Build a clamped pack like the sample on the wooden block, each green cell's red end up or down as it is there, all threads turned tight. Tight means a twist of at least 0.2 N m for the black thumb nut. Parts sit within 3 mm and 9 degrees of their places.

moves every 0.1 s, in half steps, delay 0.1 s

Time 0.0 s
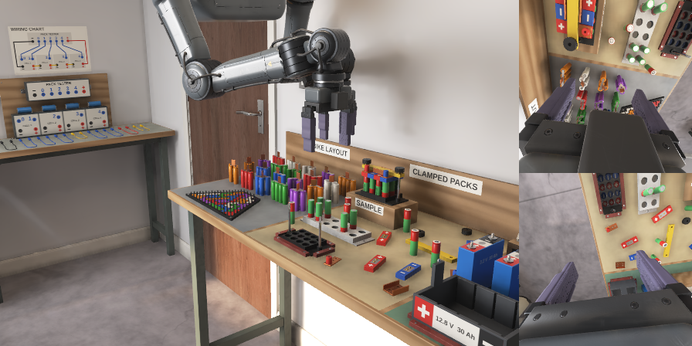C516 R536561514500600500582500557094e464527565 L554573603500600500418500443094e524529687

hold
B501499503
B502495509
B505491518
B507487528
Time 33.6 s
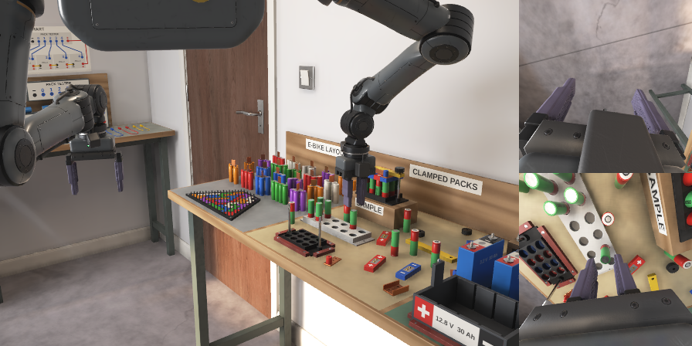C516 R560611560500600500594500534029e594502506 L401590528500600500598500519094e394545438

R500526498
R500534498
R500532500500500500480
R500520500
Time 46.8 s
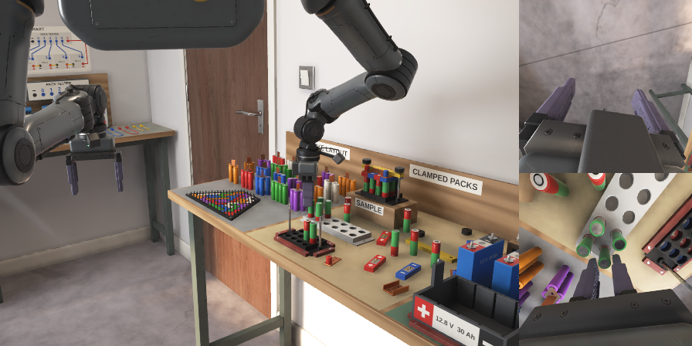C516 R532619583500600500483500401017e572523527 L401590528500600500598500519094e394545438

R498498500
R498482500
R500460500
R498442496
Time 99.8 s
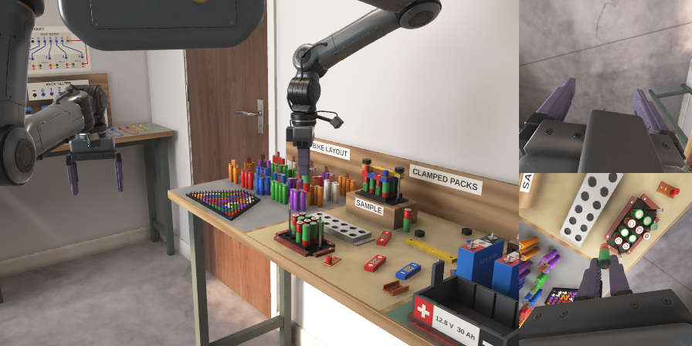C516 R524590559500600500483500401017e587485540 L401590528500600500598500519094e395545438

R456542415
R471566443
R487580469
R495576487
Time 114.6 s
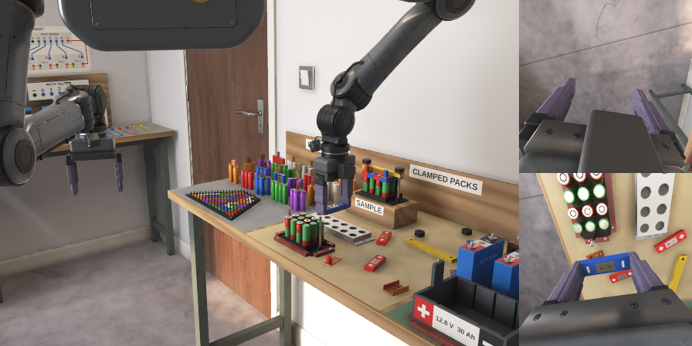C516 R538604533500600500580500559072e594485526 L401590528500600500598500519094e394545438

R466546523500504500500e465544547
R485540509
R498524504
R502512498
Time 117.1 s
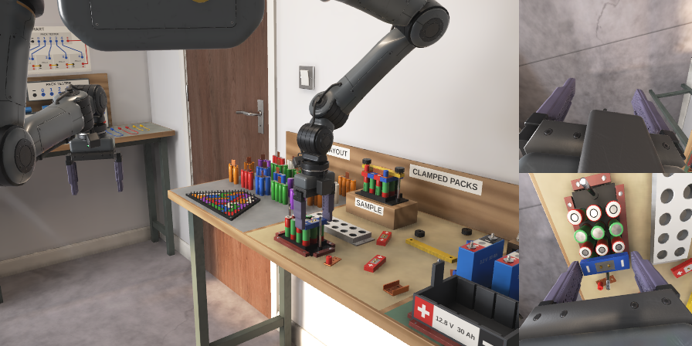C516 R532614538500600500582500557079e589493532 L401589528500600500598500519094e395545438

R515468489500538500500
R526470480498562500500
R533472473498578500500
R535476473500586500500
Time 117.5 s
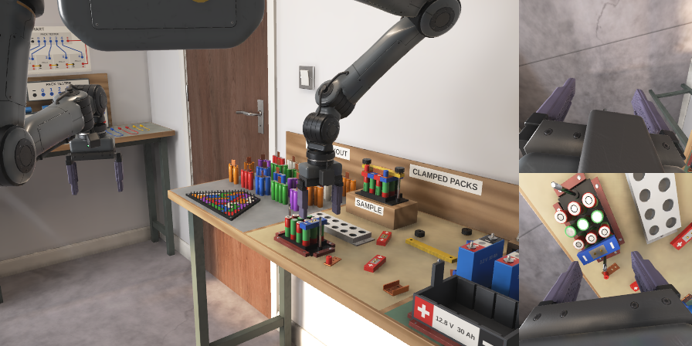C516 R537607534500600500598500517085e594487526 L401590528500600500598500519094e395545438

R537482471500590500500
R537488471500590500500
R537494473500590500500
R537502473500590500500
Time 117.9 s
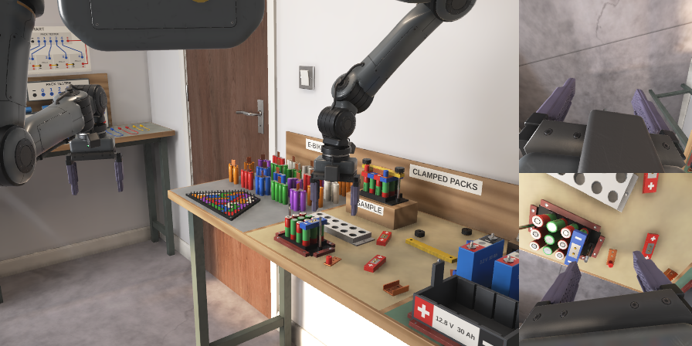C516 R545605528500600500587500450085e598479518 L401590528500600500598500519094e395545438

R537512473500590500500
R537526471500590500500
R535536471500590500500
R537542471500590500500
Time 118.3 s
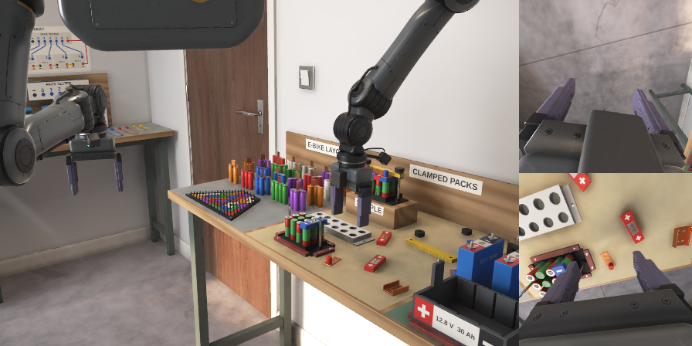C516 R553610521500600500534500406085e599478515 L401590528500600500598500519094e395545438

R537544471500590500500
R535542473500588500500
R533540475500582500500
R530538477500570500500
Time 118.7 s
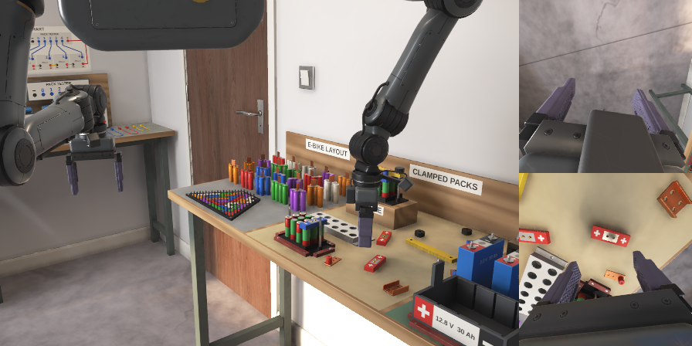C516 R561619515500600500468500405085e599482515 L401589528500600500598500519094e395545438

R524534482500558500500e493520509
R515524489500540500500
R504510498500516500500
hold
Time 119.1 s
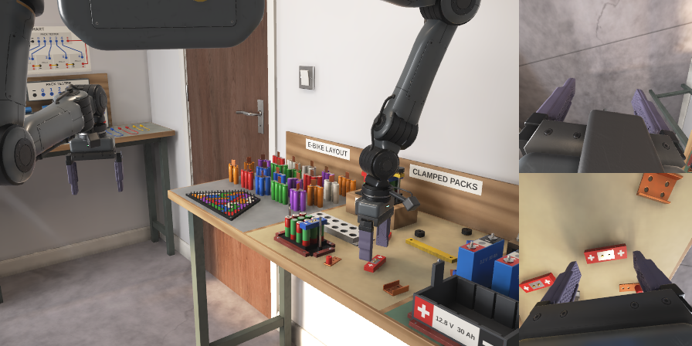C516 R565625513500600500441500419085e598485516 L401589528500600500598500519094e394545438

R500498500500500500500
hold
R500508500
R498520500
R496528500
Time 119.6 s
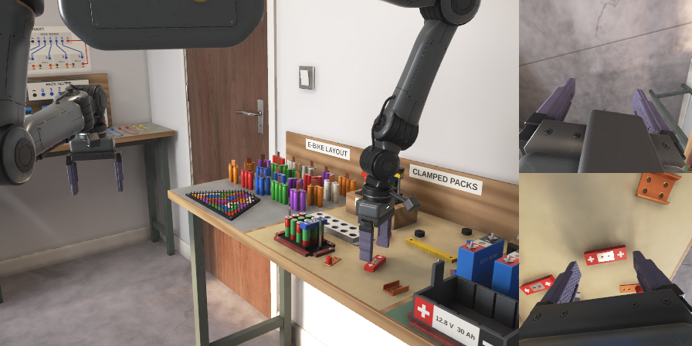C516 R565626513500600500441500420085e597487517 L401590528500600500598500519094e394545438

R498532500
R500526500500500500478
hold
hold
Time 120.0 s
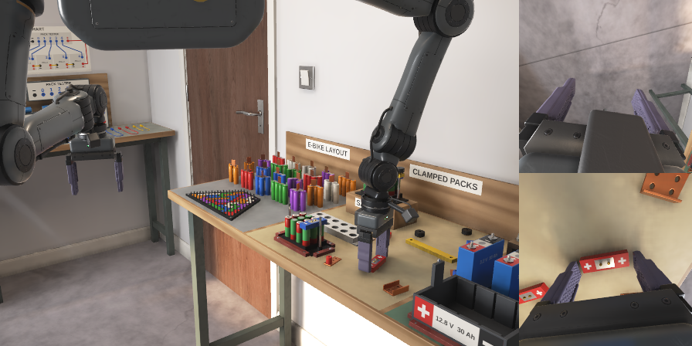C516 R564632513500600500441500419085e595492518 L401589528500600500598500519094e394545438

hold
hold
hold
R500494500
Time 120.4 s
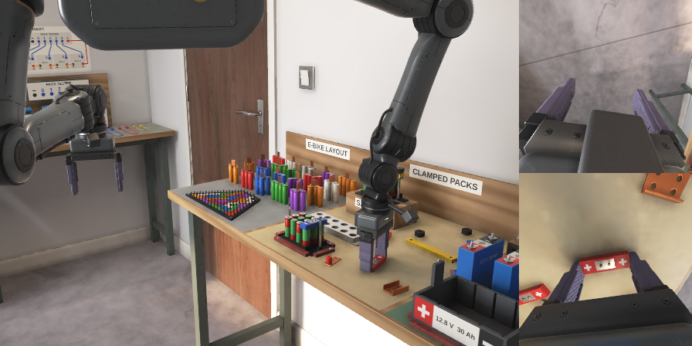C516 R564632513500600500441500419072e595492518 L401590528500600500598500519094e394545438

R500486500
R489470509500502500500
R469452525500508500500
R450436543500514500500
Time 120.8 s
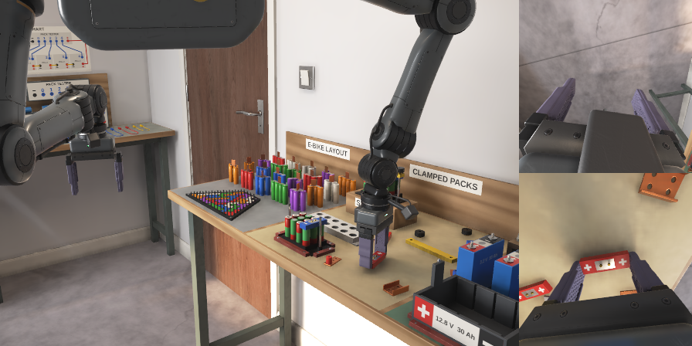C516 R562627514500600500439500420072e597487517 L401590527500600500598500519094e395545438

R434426556500516500500
R426422561498518500500
R421424565498520500500
R419444568500520500500
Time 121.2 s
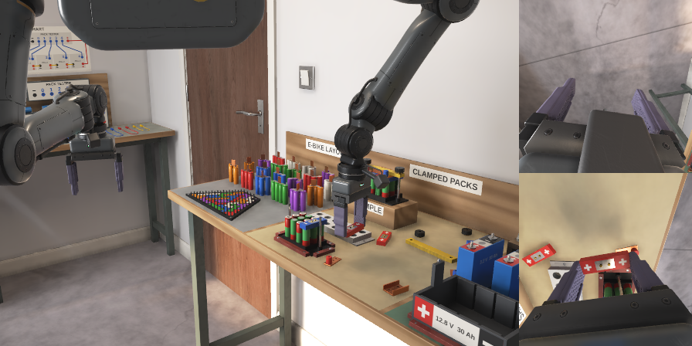C516 R547610527500600500429500429072e597482519 L401590528500600500598500519094e394545438

R417478570500520500500
R424508563500518500500e455558568
R439528548500516500500
R463534531500510500500
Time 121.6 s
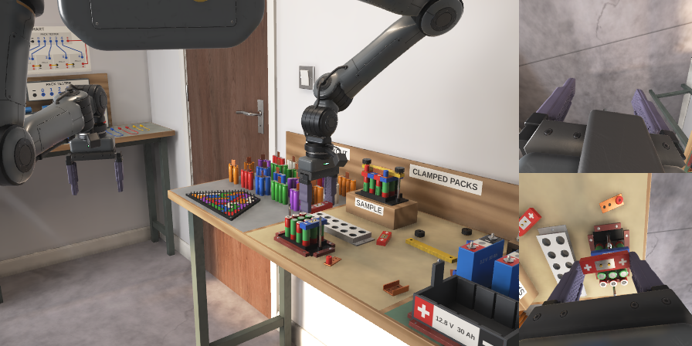C516 R530607541500600500420500440072e590492532 L400590528500600500598500519094e394545438

R485532511
R498522502
hold
hold
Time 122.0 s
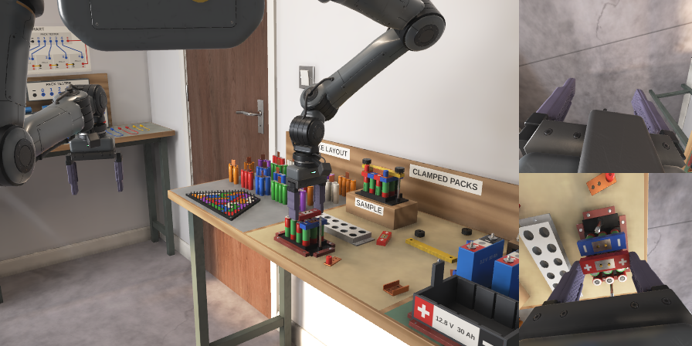C516 R527613543500600500418500442072e587496534 L401589528500600500598500519094e394545438

R500500500
hold
R500504500
R500510502
R500512502
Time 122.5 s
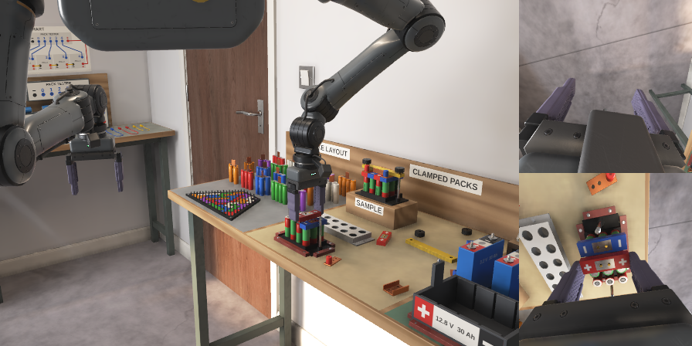C516 R527614544500600500418500442072e587497534 L401590528500600500598500519094e395545438

R500510500
R500510498
R500512498
R500508500
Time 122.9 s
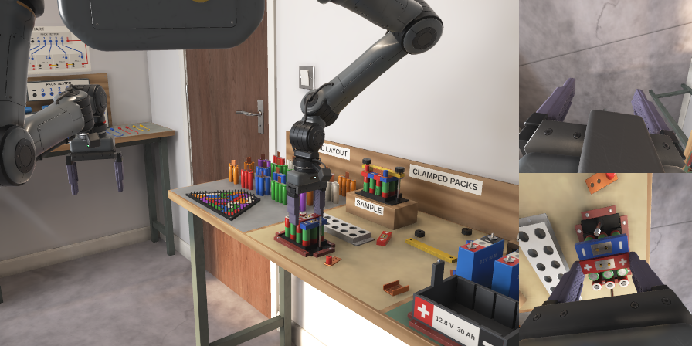C516 R527616544500600500418500442072e586498534 L401590528500600500598500519094e395545438

hold
hold
R500504500500500500510
R500504500500500500507
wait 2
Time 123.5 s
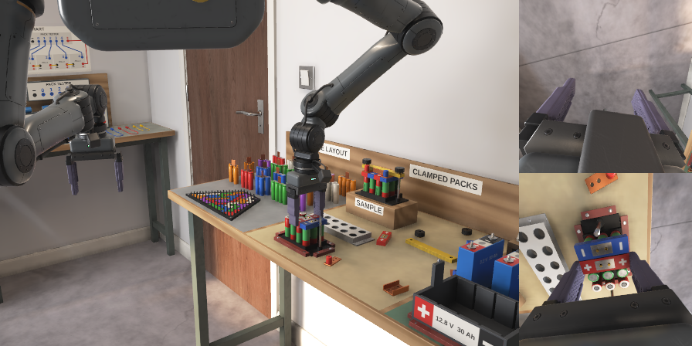C516 R527616544500600500418500442078e586498534 L401590528500600500598500519094e395545438

hold
hold
R500492500
R500478500
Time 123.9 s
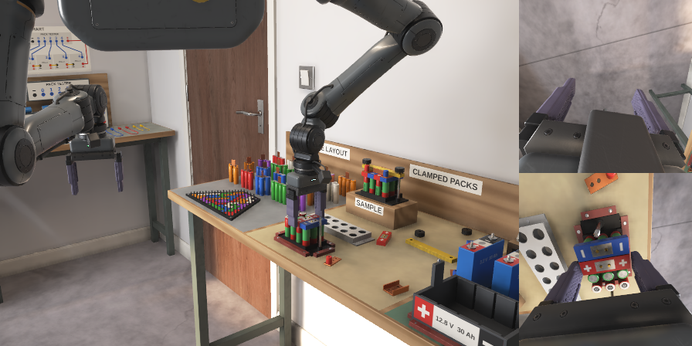C516 R527616544500600500418500442079e586498534 L401589528500600500598500519094e395545438

R516464500500504500507
R546454499500510500500
R577456495500516500500
R605470494500520500500
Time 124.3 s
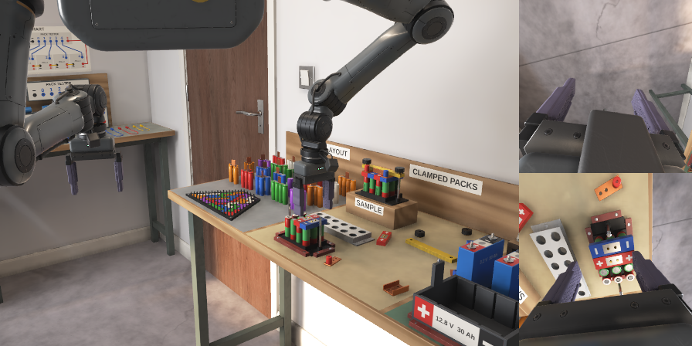C516 R537607543500600500414500448086e593488528 L401589528500600500598500519094e395545438

R619490492500524500500
R625508492500526500500
R625520494500524500500
R625524494500524500500
